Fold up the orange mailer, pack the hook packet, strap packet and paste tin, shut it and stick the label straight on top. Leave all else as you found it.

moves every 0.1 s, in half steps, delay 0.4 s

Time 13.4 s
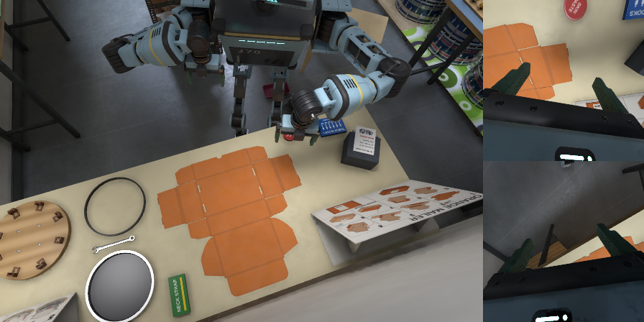C566 R464719426500600500599500489110e392690433 L543724366500600501599500490110e612679398

hold
R500496500 L500494500
R500484500e509508491 L500482500e497510496
R500468500e515506487 L500466500e495510497
R500456500497500501500e516492490 L500454500497500501500e494498499
R500450500e514480494 L500448500e492486503
R499452502e512474499 L499450502e491480504
R499460502e505468507 L500458500e492474507
R500462500e503462513 L500462500498500499500e494472508
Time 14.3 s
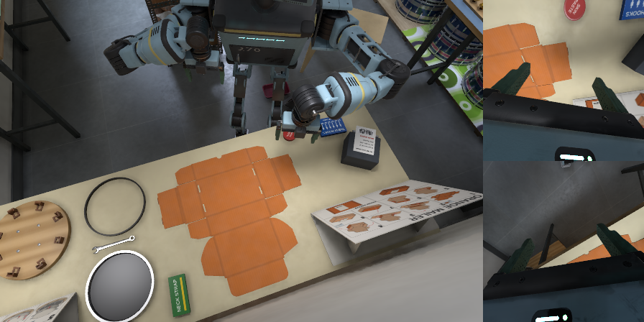C566 R464713426500600499599499489110e394690432 L543717366500600500599500490110e611679398

R500458500498500499500e502458514 L500458500e493470510
R502460501e501460516 L499458502e492468512
R501460503e503458517 L501458503e491468513
R500458500e504456520 L500458500e490468515
R500460500e503460521 L500462500e489468517
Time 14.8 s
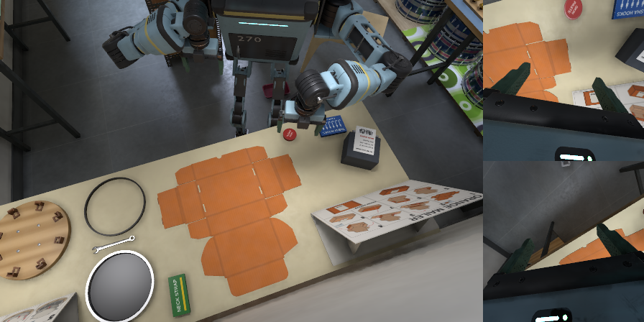C566 R464701426500600498599499489110e396681433 L543704366500600499599500490110e608672400

R500464500e504462524 L500466500e488470519
R500466500e504462527 L500466500e485474521
R498472499e504466531 L500476500e481482524
R499486497503500499500e504474533 L499492497503500499500e479492525
R499502497504500500500 L499510497504500500500e482508513
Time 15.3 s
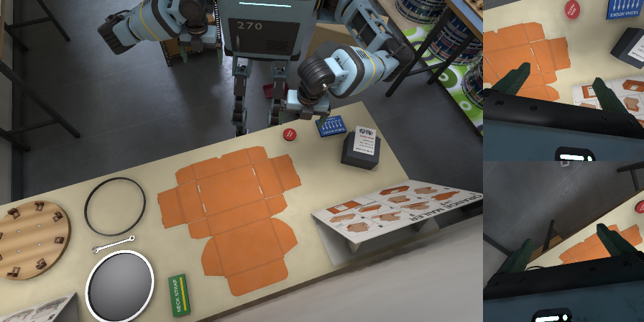C566 R464690426500600498599499489110e396670439 L543693367500600499599500490110e606663404

R499506497 L499514497e492514503
hold
hold
hold
L501496503
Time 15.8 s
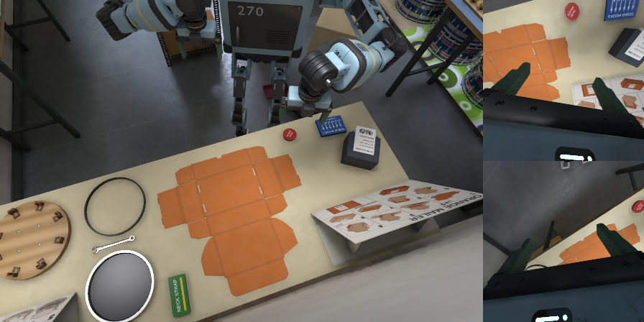C566 R464688426500600501599500489110e397665445 L543693366500600502599500489110e601663408

B501498502
B504494505
B507489508
B510485512
B512482515
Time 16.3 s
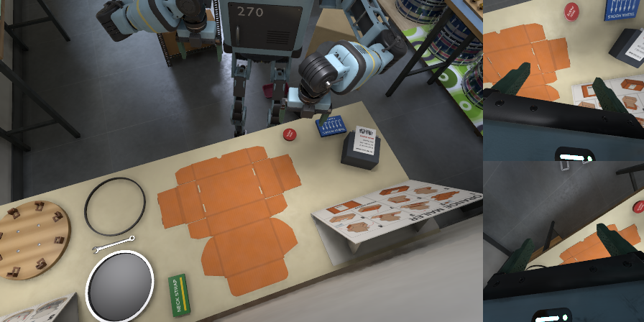C566 R464687426500600500599500489110e397665444 L543692366500600501599500490110e601663408

B515478518
B517475520
B519472523
B521469525
B523467527
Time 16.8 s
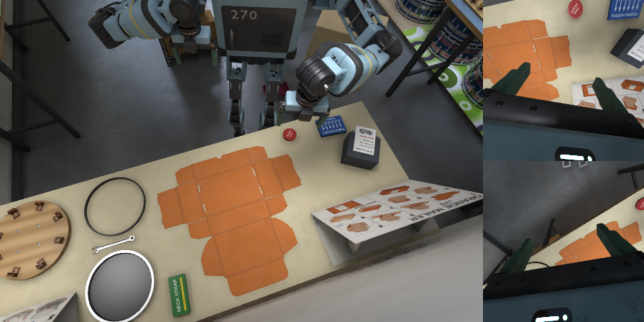C566 R459687418500600500600500494110e390665434 L540692363500600501600500494110e597663407

B524466528
B525464529
B525463531
B526462531
B526462531
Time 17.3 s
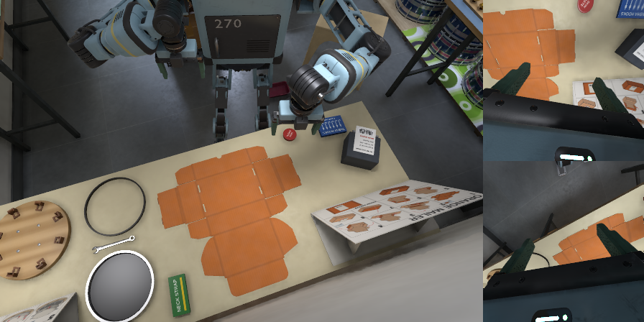C566 R449687403500600500600500503110e379665412 L535692355500600501600500504110e587663405

B526463531
B525463531
B525464529
B524466528
B522468526
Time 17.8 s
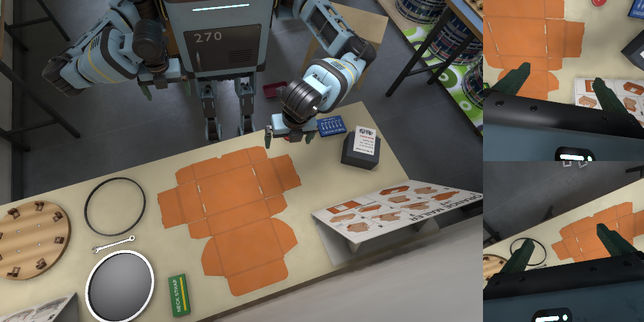C566 R439687383500600500599500515110e369665384 L530692345500600501599500515110e577663401

B520471524
B518474522
B516476519
B513479516
B511483514
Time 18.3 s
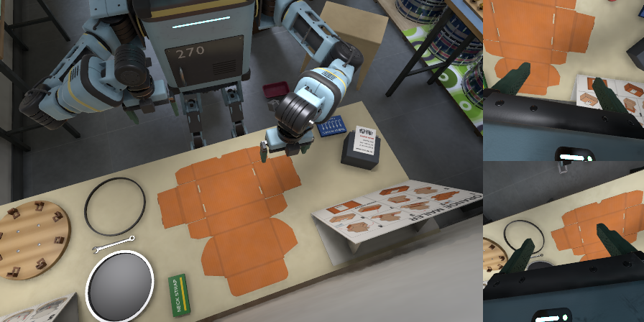C566 R432687364500600500597500525110e363665358 L527692336500600501597500525110e567663396

B508487511
B506491507
B503496504
hold
hold
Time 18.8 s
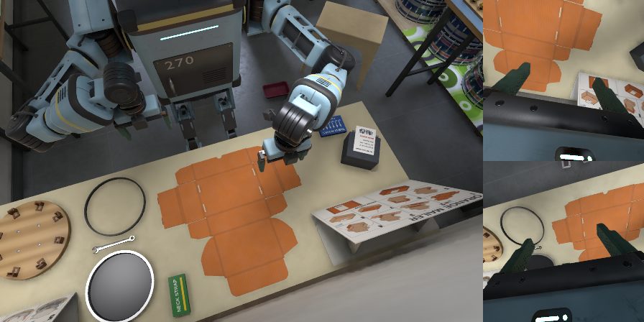C566 R429687353500600500595500531110e360665343 L525692331500600501595500531110e562663394

hold
hold
hold
hold
hold
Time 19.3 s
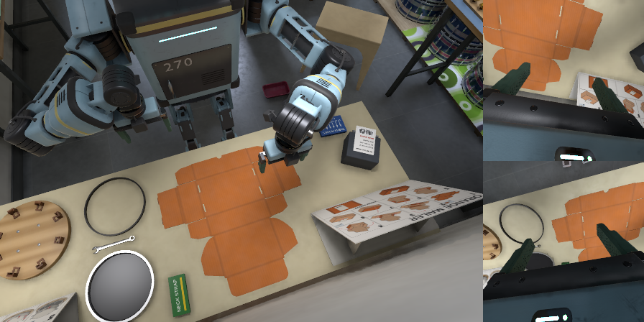C566 R429687352500600500595500531110e360665341 L526692331500600501595500532110e562663393

hold
R502500501
R504502504504500497500
R509504509508500497500
R514506512512500495500e503502499
R521508517515500492500e503502499
R524508523520500492500e503504499
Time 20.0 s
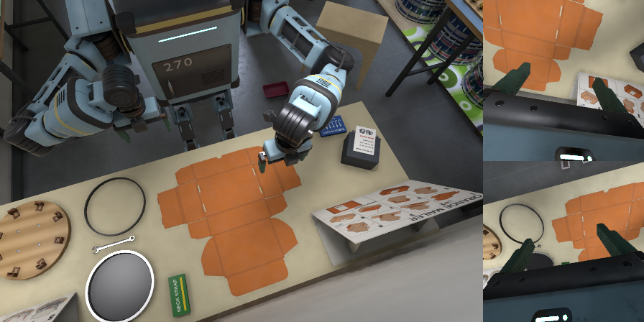C566 R430687352501600500595499531110e360665341 L526692331500600501595500532110e562663393

R530508529523502489500e504506500
R536508531527504487500e504508500
R541506534531504487500e507512499
R546502538537506485500e508512497
R549496540539508484500e507512499
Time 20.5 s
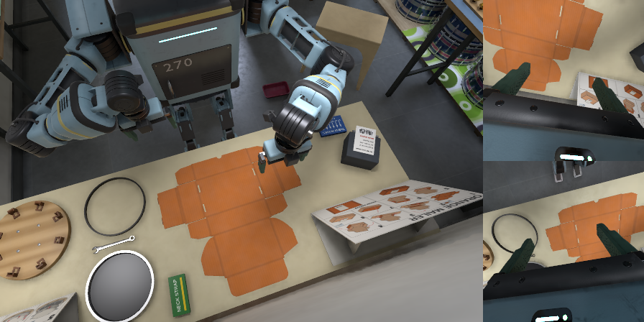C566 R434689357506599514595489530110e361666341 L526692331500600501595500532110e562663393

R554494540542512483500e507516499
R560486537545514482500e509514500
R562482533549518482500e509518500
R568474525552522481500e507518499
R572470516555526483500e509520500
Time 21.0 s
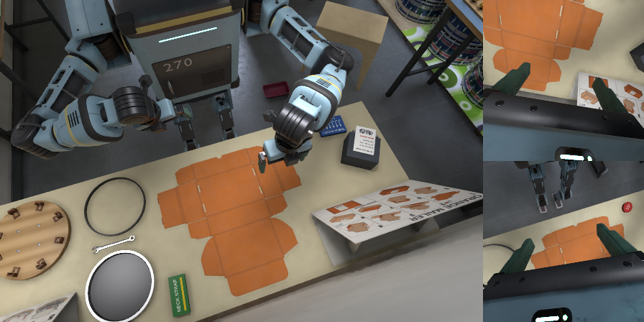C566 R446689367521587544593469518110e363669341 L526692331500600501595500532110e562663393

R574466504556530486500e510520503
R577464489558536487500e508520502
R581468473560540488500e508524502
R582474456560544492500e511526501
R581478436561548495500e510522503
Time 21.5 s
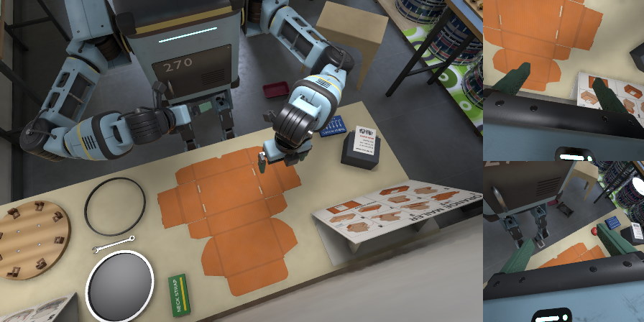C566 R464683374543554572587455481110e366674340 L526692331500600501595500532110e562662393

R580492417564552498500e509524504
R574508401564556503500e511526505
R567524388564558507500e512524504
R558540379565560513500e512522504
R549556375568560516500e514520503
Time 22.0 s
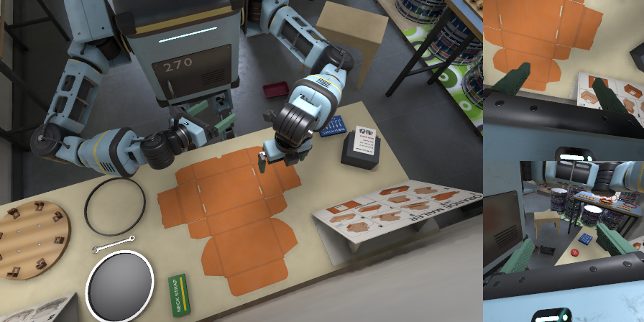C566 R486676363575510566566476429110e370680341 L526692331500600501595500532110e562663393

R539564377571558520500e518514500
R528576382574556522500e519508498
R520578394578554523500
R513576411580552522500
R507570432581548521500
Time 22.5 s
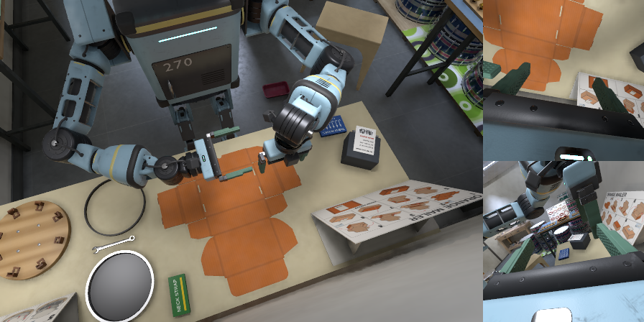C566 R502685333598494518519533408110e374685341 L526692331500600501595500532110e562663393

R504566453580544518500e527486491
R502556470579540517500e527482491
R500556487576538518500e529480492
R496548498573538519500e530474490
R491550509571538520500e529474492
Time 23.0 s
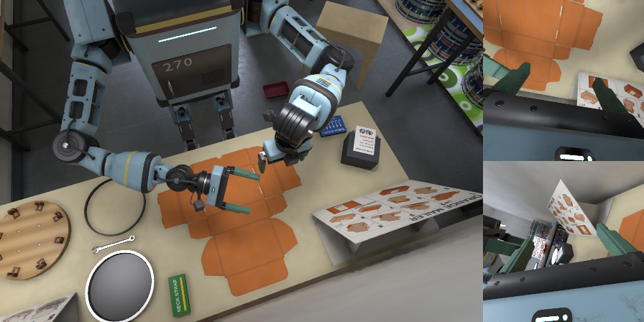C566 R507705309595519475472586457110e380683340 L526692331500600501595500532110e562663393

R484550514564538523500e529474492
R478548518560538528500e530474493
R471550521556538530500e532476494
R464546518548536533500e531478496
R461540516539532533500
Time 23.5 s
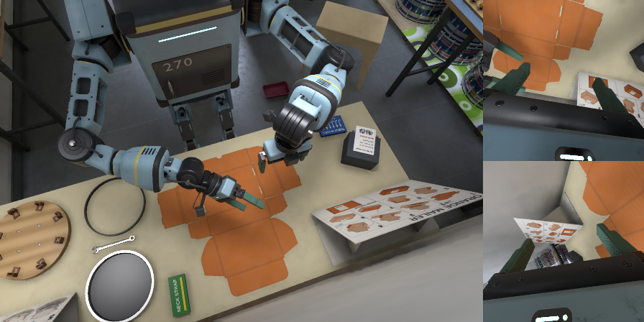C566 R506720308578555469454583532110e388677338 L526692331500600501595500532110e562663393

R459532515532528534500
R458528512528526534500
R458522508522522531500
R461520507519518530500
R462516505515516528500
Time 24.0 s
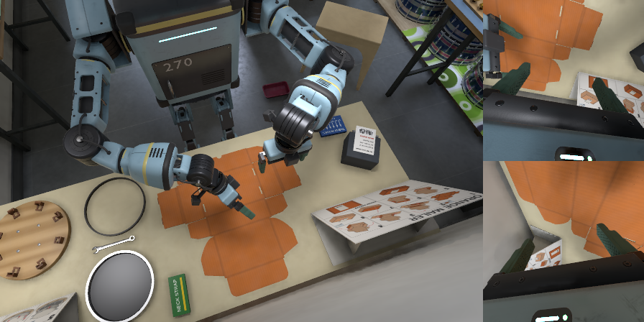C566 R497732312548586480454543578110e396672337 L526692331500600501595500532110e562663393

R465510507514514525500
R470506507512512521500
R474504507511510519500
R477504506510508516500
R480502504507506513500e508506502
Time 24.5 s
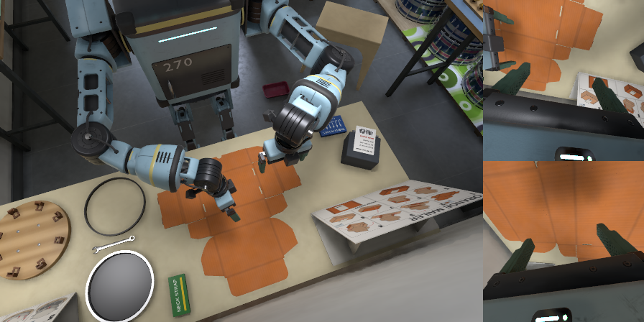C566 R486737315519598491462516591110e401670337 L526692331500600501595500532110e562663393

R485500504504504511500
R490500502503502508500
R495500502502502505500
hold
R500500500502500501500
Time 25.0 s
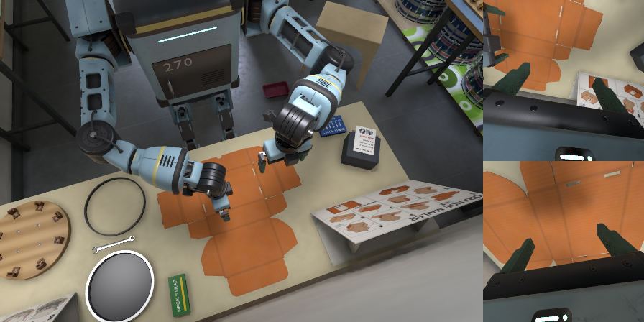C566 R479738316503600499468502595110e404671337 L526692331500600501595500532110e562663393

hold
hold
L510530498e512500508
L521562495e521498517
L530584495e523510521
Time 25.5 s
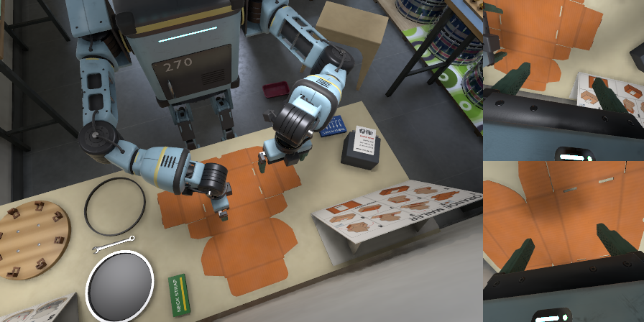C566 R478738316500600500468500595110e405670337 L526692331500600501595500532110e562663393

L530588493e518526518
L530598493e513540515
L530596493
R498498499 L533594492498500499500
L532594494498502499500
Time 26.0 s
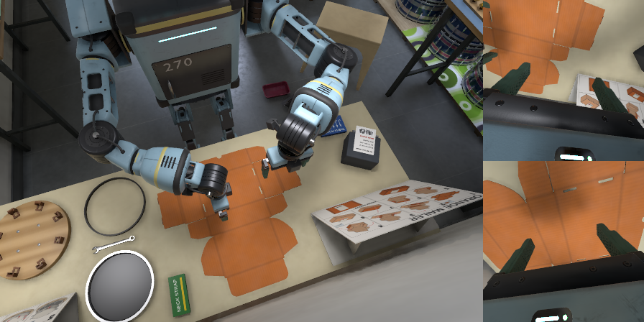C566 R478738316500600500468500595110e405671337 L530705330500600501595500532110e566665397

L530586495
L522570496
L513542497
hold
hold
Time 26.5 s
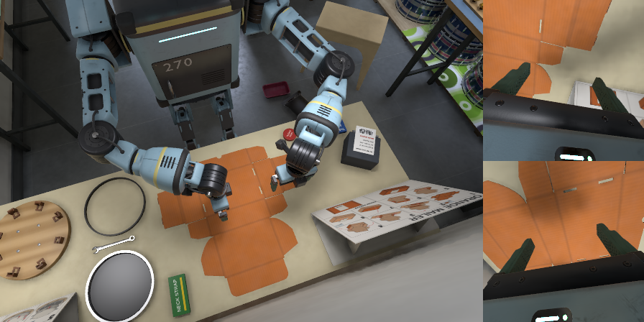C566 R478738316500600500468500595110e404671337 L538731328500600500595500531110e567677400

hold
R501534503 L500526500500500500460
R502570505 L502552501500500500460
R503596508 L502568501500500500460
R504594506498502499500 L503566499500500500460
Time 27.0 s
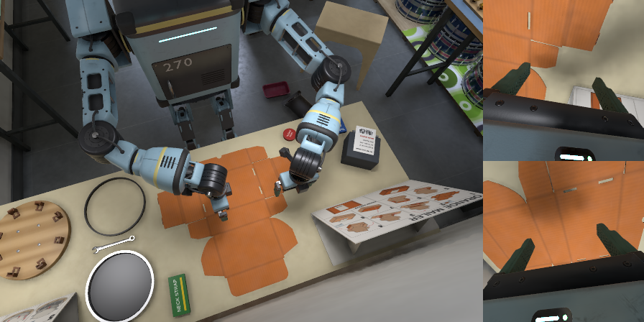C566 R478738316500600500468500595110e404671337 L541738328500600500595500531110e566679400

R501580507 L502568501500500500460
R500560504 L502566501500500500460
R502538501 L500552500498500499460
R502526501 L500538500498500499469
R500520500 L502528501500500500500
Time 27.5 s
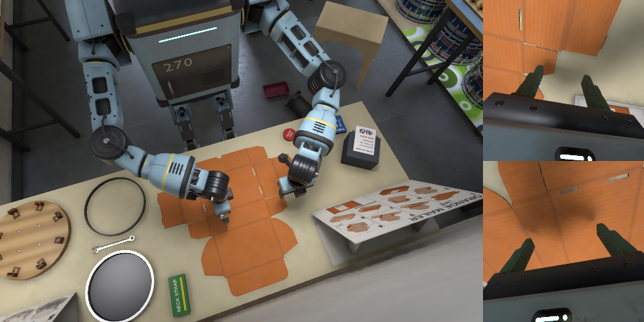C566 R479758318500600500469500595110e407683340 L541753328500600501595500531053e563687400

L500524500
hold
hold
R502522501 L497508496
R502524501 L491502496
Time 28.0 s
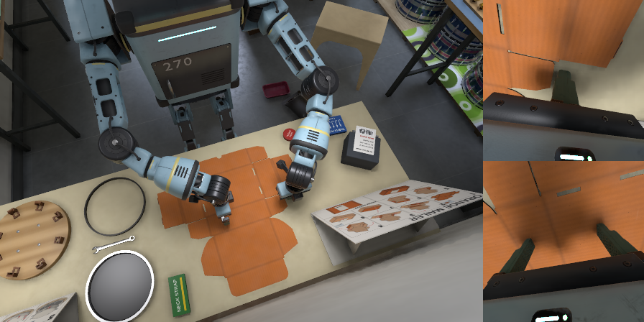C566 R479764319500600501469499595110e409685342 L541763328500600500595500531000e560691400

R502526501 L484500492
R500528500 L478500491
L482500491
hold
hold
